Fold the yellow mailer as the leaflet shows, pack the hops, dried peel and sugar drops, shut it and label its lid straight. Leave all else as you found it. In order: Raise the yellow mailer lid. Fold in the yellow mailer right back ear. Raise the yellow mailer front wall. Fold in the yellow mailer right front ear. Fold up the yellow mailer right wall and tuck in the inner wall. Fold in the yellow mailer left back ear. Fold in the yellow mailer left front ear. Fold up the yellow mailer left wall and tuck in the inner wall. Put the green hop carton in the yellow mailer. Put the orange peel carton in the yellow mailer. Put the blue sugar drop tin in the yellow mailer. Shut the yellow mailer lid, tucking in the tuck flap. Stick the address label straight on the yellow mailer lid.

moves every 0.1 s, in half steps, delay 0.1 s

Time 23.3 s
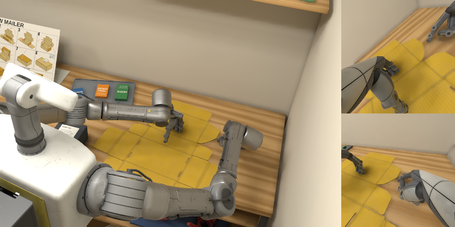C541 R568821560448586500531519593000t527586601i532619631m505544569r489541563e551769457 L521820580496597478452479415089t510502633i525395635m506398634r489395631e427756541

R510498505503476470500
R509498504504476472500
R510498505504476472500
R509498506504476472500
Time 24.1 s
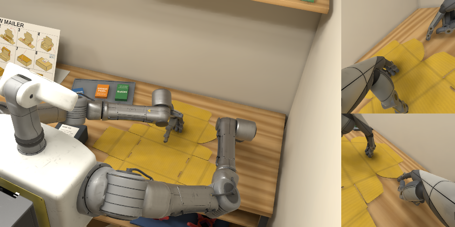C541 R574820561491599494501506600000t527586601i532619631m505544569r489541563e553766457 L521820580496597478452479415089t510502633i525395635m506398634r489395631e427756541

R508496509504476472500
R506498510505478474500
R498512508503486482500
R492524507
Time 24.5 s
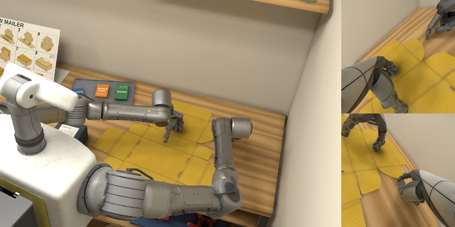C541 R577819563512599497484505599000t527586601i532619631m505544569r489541563e554765456 L521820580496597478452479415089t510502633i525395635m506398634r489395631e427756541

R491526505
R496518505
R501514502 Lm503482501
R501514502
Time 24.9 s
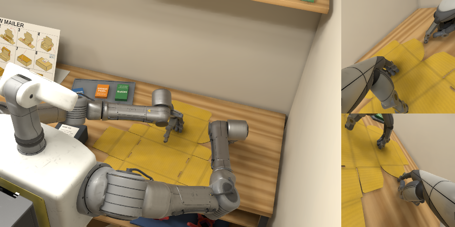C541 R576823564515599498482505598000t527586601i532619631m505544569r489541563e553767457 L521820580496597478452479415089t510502633i525395635m506398634r489395631e427756541

R494510506
R488508512i499500500
R486508515
R486506515
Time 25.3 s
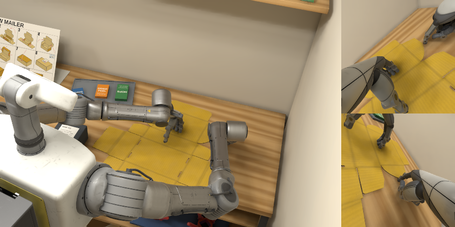C541 R575824564515599499482504598000t527586601i531618631m505544569r489541563e552767457 L521820580496597478452479415090t510502633i525395635m507397634r489395631e427756540

R490508511i501501500 Lm502483502
Ri503504499
Lm503484502
Ri504506498 Lm503484502
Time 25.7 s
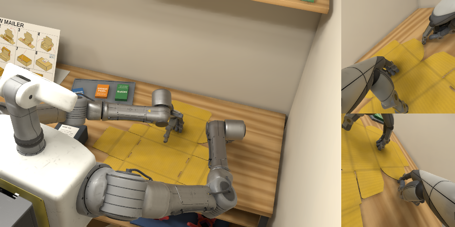C541 R574824566515599500482503598000t527586601i528614633m505544569r489541563e551767459 L521820580496597478452479415090t510502633i525395635m506397634r489395631e427756540

Ri505506498
R496508505497498502500
R494508506498498504500i505507497 Lm503484502
R492506507499500505500i506509496
R492504507499500505500i507510495 Lm503484502
R492502507499498505500i507510496
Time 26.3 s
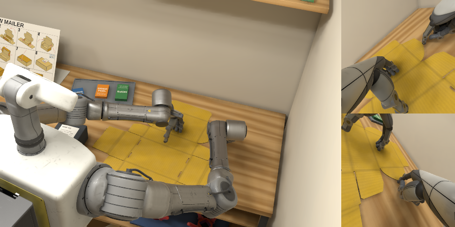C541 R574824566512599501482502598000t527586601i529613633m505544569r489541563e551767459 L522820580496597478452479415089t510502633i525395635m506398634r489395631e427756540

R491502508500498507500i507511496
Ri507513495 L492532491486502504500
R490500506500496504500i507512495
R491504505506496513500i508513495
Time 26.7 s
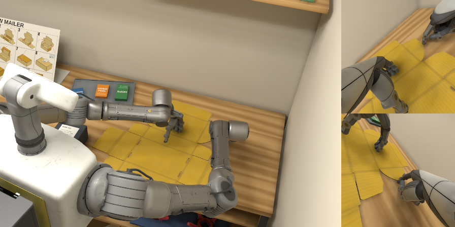C541 R574824566509600501483501599000t527586601i529612633m505544569r489541563e551767459 L522820580496597478452479415089t510502633i525395635m506398634r489395631e427756541

R494508506510498524500i508514494
R494508506513498529500
R492506507513496529500i508515493
R491506508513496529500i508516493
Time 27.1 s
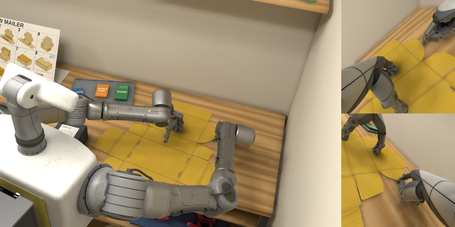C541 R574826566495600507483492598000t527586601i530612633m505544569r489541563e551767458 L522820580496597478452479415089t510502633i525395635m506398634r489395631e427756541

R488506507513498529500i508518492
R484504508514502531500
R479502508512504532500i509519491 Lm504484502
R477502509511506533500i508519490
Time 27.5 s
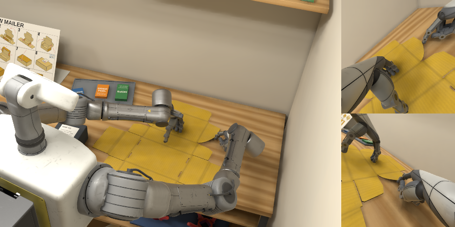C541 R573827566475595517487479597000t527586601i531615632m505544569r489541563e551767460 L521820580496598478452479415090t510502633i525395635m506397634r489395631e427756541

R479500508511506533500
R481498504509508530500i504509494
R480494502506508525500i503505497
R479494503503508524500i502502499 Lm502485502
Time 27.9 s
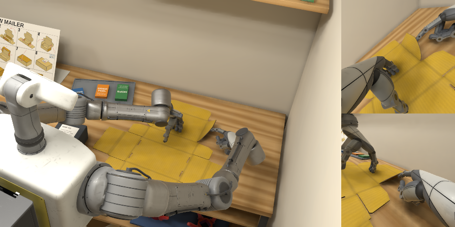C541 R568826568455585526498470595000t527586601i538631624m505544569r489541563e548768462 L521820580496598478452479415090t510502633i525395635m507397634r489395631e427756541

R479494503502510522500i500499501
R487492498490512518500 Lm502486502
R499488491477510516500i499498502
R506486487469510514500i498497502
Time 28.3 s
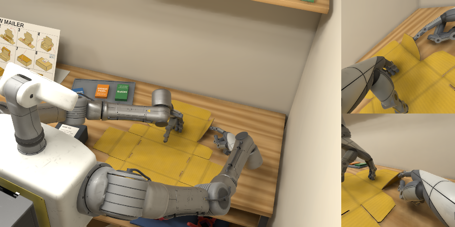C541 R564825568444578528510472596000t527586601i537631625m505544569r489541563e547771459 L521820580496598478452479415090t510502633i525395635m506397634r489395631e427756541

R507486489469510514500i498496502 Lm503487503
R506484491469510514500i497494503
R506484491469512514500i497491504
R506488491469512514500i497492504
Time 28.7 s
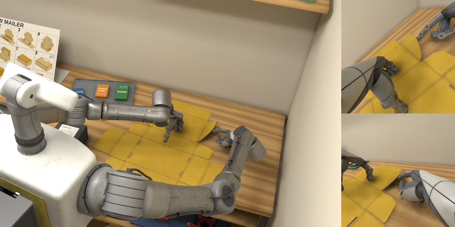C541 R565821565437576515519496598000t527586601i534626628m505544569r489541563e551767459 L521820580496598478452479415090t510502633i525395635m506397634r489395631e427756541

R503492493472514515500e512476512
R500498496477518516500
R497504495481524519500
R495504496484526519500 L494534490
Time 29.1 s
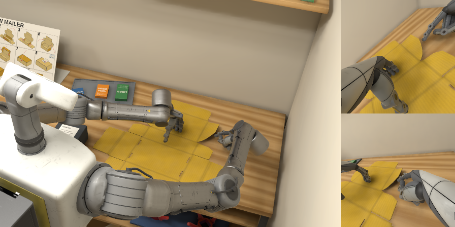C541 R566819563430571508530519594000t527586601i531618632m505544569r489541563e553764459 L521820580496598478452479415090t510502633i525395635m506397635r489395631e427756541

R493504497484526519500i500500499
R495506499483524518500
R496506500484524517500
R496504500490514511500 Lm504486502
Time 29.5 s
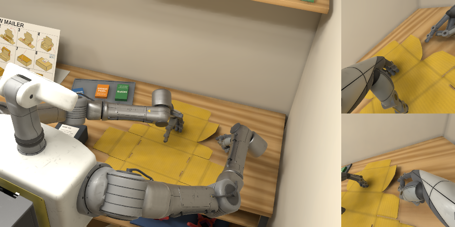C541 R564819563423562514543535583000t527586601i531618631m505544569r489541563e553766457 L521820580496598479452479415090t510502633i525395635m506397635r489395631e427756541

hold
hold
R501502502500500500500
L493526488e511494495
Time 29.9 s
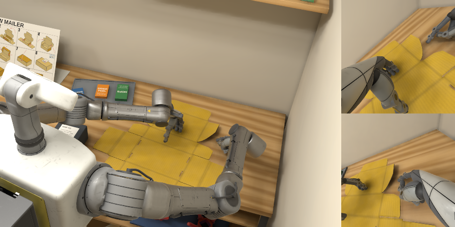C541 R564820562421559516546540579000t527586601i531618631m505544569r489541563e553767456 L521820580496598479452479415090t510502633i525395635m506397635r489395631e427756541

L489494478
L484460465486500504500
R497498499 L472458438488500503500
L457472409m498505499
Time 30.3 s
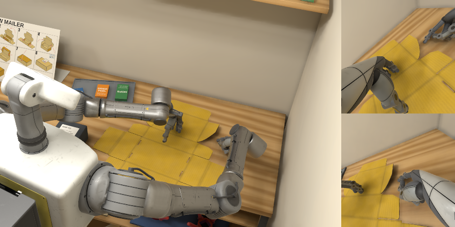C541 R565821563421559516546541579000t527586601i531618631m505544569r489541563e553767456 L520816576495597475453475415096t510503633i525395635m510384637r489395631e424755543

L449490393494500501500m497509499e447534504
L451496392497498502500m497510499e455532499
L453500395497498502500m498506499
L453502395
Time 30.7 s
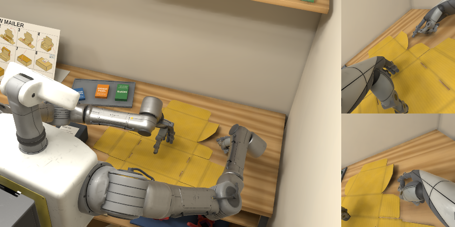C541 R564820563421559516546541579000t527586601i531618631m505544569r489541563e554767455 L510814554495596474454474415092t510503633i525395635m507393636r489395631e412762545

L452500394497500502500
L452500394m500501500e477534481
L452500394498498501500e483532480
L453504395
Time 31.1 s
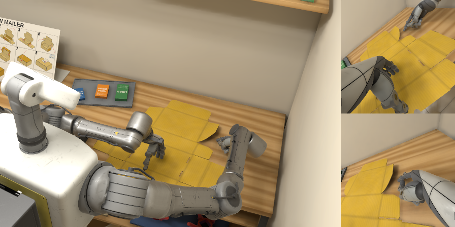C541 R564820563421559516546541579000t527586601i531618631m505544569r489541563e554767455 L501814532496596473455474415091t510503633i525395635m506395635r489395631e404771542

L457516407
L465530423498500504500
L479532454
R496498500 L491526482498500501500
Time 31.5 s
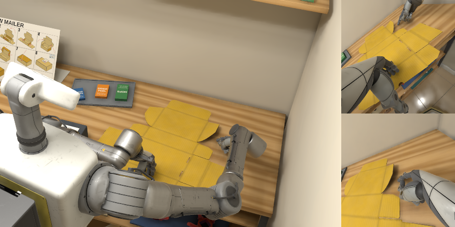C541 R564820563421559516546541579000t527586601i531618631m505544569r489541563e554767455 L493818514495596472456473415091t510503633i525395635m506396635r489395631e401779535

R486500504 L496520498
R476502510500498500500 L496524498
R471504513 L495530496m501498502e495504499
R471504513500498500500 L495534496m501496502
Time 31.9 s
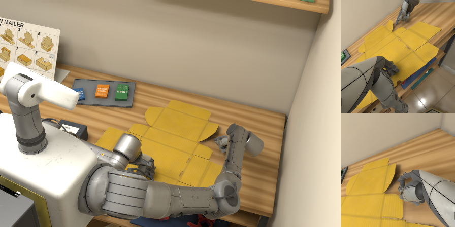C541 R561820564420559515545541579000t527586601i531618631m505544569r489541563e553767456 L493820514496597474456476414089t510503633i525396635m506398633r489396631e400780534

R472504512 L493534497i500499501m501495503
R474500511500498500500 L494534494m501494503r500498500
R477492509499498503500 Lm501493503r500497500
R481484507499496505500 Li501496500m501491503
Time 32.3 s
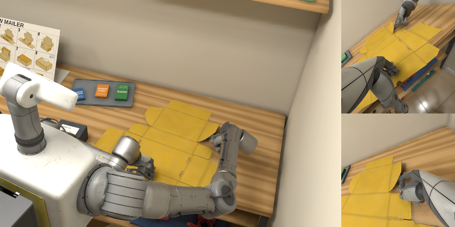C541 R555821566420559514544541580000t527586601i531618631m505544569r489541563e551769457 L493820515498597477455479413087t510503633i524398636m506400634r489395631e400780534

R488476503499494510500i501499501 Li501496499m502490503
R491466501500494512500 Li501495499m502489503
R488444496506500513500 Lm502488503r500501500
R481422488512504512500i501499501 Li501494499m502487503
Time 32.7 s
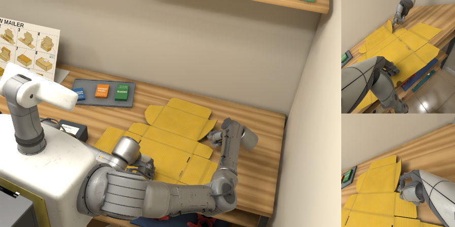C541 R553814567416553512539544581000t527586601i530619631m505544569r489541563e551767459 L493820515498597478456479413087t510503633i525398636m506400634r489394631e400780534

R480412475516502504500 Lm502486503
R480414468519500496500i502498501e528504434 Li501493498m503485502
R479418461519498493500i503499500 Li501493498m503484502
R478422455520498495500i503497501 Li501493498
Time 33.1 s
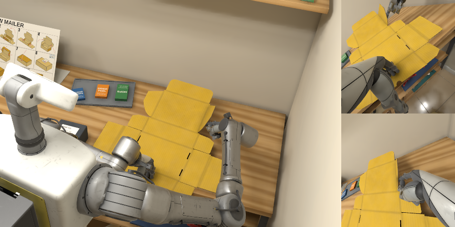C541 R549796561417551520542534584000t527586601i530620631m505544569r489541563e556769446 L493820514498597478456479413088t510503633i525396635m506400634r489395631e401780534

R476426449520498495500i503498500
R474436450517496494500i503497501 Lm503483503
R487472478 Li500499500r500499500
R503512512498498504500 Li500502501
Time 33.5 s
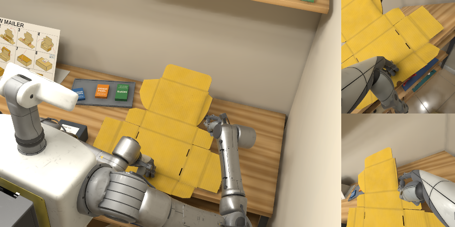C541 R544782551419553527543521588000t527586601i531620631m505544569r489541563e560770431 L493820515497598478456479413091t510503633i526391634m506400634r489395631e401780534

R513546541489498509500i502497501 Li499504501m503483502
R519564554485498509500 Li499504501
R519576554482498509500 Li499504501m502481502
R516580546481498507500 Li499505501
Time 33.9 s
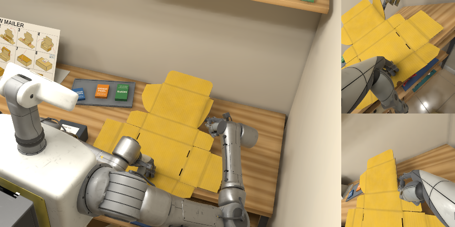C541 R548792559416550522541530586000t527586601i532619631m505544569r489541563e558770438 L493820515497598478456479413090t510503633i525392635m506400634r489395631e401780534

R516584537481502504500
R515588528481504500500 Li499505501m503480501
R514592519484506493500 Li500505501
R513588511487508487500i500497501 L494526494m503479501
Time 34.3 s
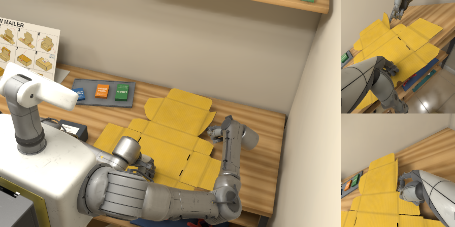C541 R552810566415550517541543581000t527586601i532618631m505544569r489541563e554768452 L493820515498598478456479413089t510503633i525394635m506400634r489394631e401780534

R509558504493508488500 L492492495
Ri499501500 L493456504m502479501
Ri499502499 L491450538i500499500
Ri499502499 L485466568i500497499m498505500e474466539
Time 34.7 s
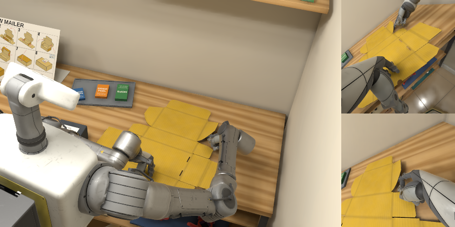C541 R554820567418555518546544577000t527586601i532617632m505544569r489541563e551770455 L493815516496596474456475414097t510503633i525399636m509380635r489394631e401779535

L482506571m498514500
L485538556m498515500
L491544531
L496534509
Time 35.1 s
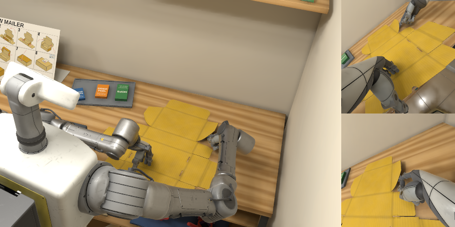C541 R553820567419555518547544577000t527586601i531619631m505544569r489541563e551770455 L490818529495596472456472415092t510503633i525396635m507393635r489394631e395775540

L497526499
L495532496
L494530494m500497502
L494530494
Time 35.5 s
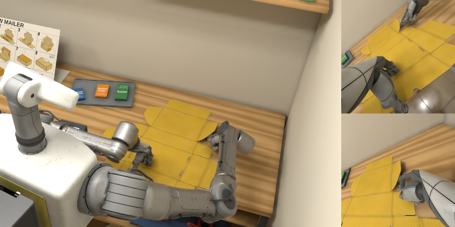C541 R553819566419555518547544577000t527586601i531619631m505544569r489541563e551770455 L490820530497597475455476414089t510503633i525396635m507399634r489396631e394776540

Lm500495503r500499500
Lm500494503
R498500501 Li500497500m500492503r500498500
R489502505498500501500 Lm500491503
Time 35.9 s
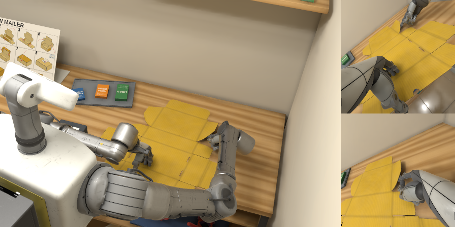C541 R553820567419555518547544577000t527586601i531619631m505544569r489541563e551770455 L491820530497597476455478413088t510503633i525398635m507400634r489396631e394777539

R479502508497500502500 Li500496500m500490503r500497500
R473500509497502502500 Lm500489503
R469498507497502502500 Lm500488503
R468500505497502502500 Li500495499
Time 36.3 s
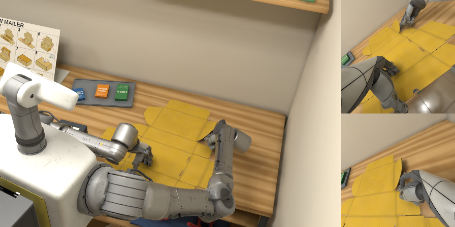C541 R549820568418555518547546576000t527586601i531619631m505544569r489541563e550771456 L491820530497597477455478413088t510503633i525397636m506400634r489395631e394777539

R469498507497502502500 Lm500487503
R467498508498504504500 Li501495499m500486503
R466496509501504506500i501496502 Lm500485503
R473490502505504509500 Li501500500
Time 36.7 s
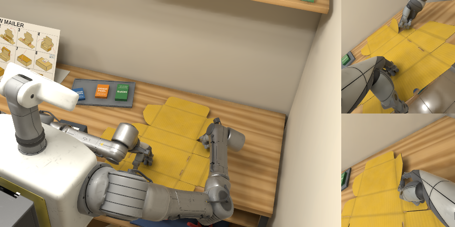C541 R544819569418554520549548573000t527586601i530623629m505544569r489541563e549773455 L491820530497597477455478413090t510503633i525393635m506399634r489394631e394777539

R482482494512506512500 Li500503500m501484502r500501500
R485474486523504507500
R483472480532500499500i502491504
R483470473537500496500 Lm501483502
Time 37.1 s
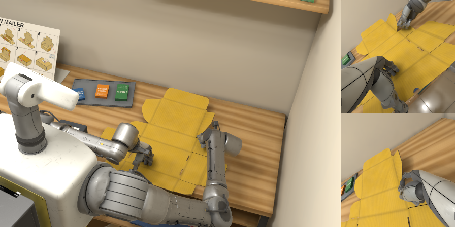C541 R541815568417547529550541576000t527586601i530626628m505544569r489541563e548777449 L491820530497597477455478413089t510503633i525395635m506399634r489394631e394776539

R481474469537498496500e492530437 Lm502483502
R481478465536496494500i502488505
R482480462534494491500i501486505
R480486459535494488500i501485506 Lm502482501
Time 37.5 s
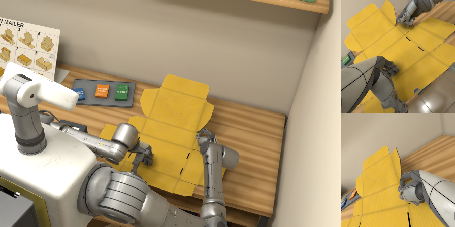C541 R539810562419543541552518584000t527586601i532627628m505544569r489541563e546784435 L491820530497597478456479413089t510503633i525395635m506399635r489394631e394776539

R478492460534494486500i500484506 Li499500501
R478498460533494485500i500484505 Lm502481501
R479502461532492483500i501485505
R479506461534492482500i501486504 Li500501500
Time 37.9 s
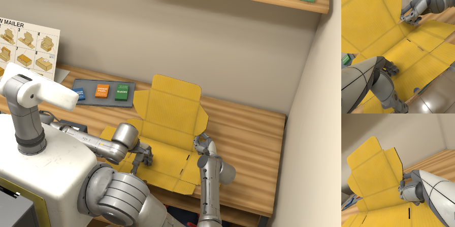C541 R536808553423541549550492586000t527586601i530617632m505544569r489541563e543789422 L490820530497597477456478413090t510503633i525395636m506398635r489395631e394776539

R479510461534494482500t500499501 Lm502481501
R479516461532496483500t500499501
R479520461532496483500
R479526457534496482500t500499500
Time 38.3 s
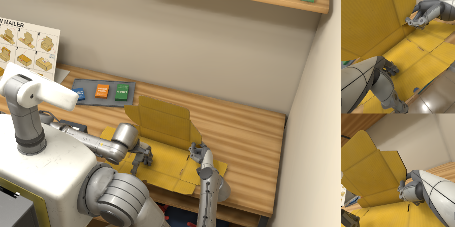C541 R533811545427538556546467583000t527585602i530612633m505544569r489541563e537794413 L490820530497597477456478413089t510503633i525396636m507398635r489395631e394776539

R480530459532498483500i502497500
R486520473521498488500i502499500
R496504493505498497500 Lm501480500
R509488518488498507500t500500499i501498500
